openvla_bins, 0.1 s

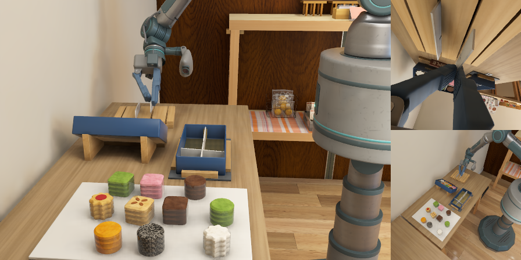R -129 -88 1206, -1 92 -40, 100 1 -1, 1. Base. Camera 416, 0 -94 -35

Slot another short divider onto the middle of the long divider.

132 125 120 128 138 132 0 128 128 128
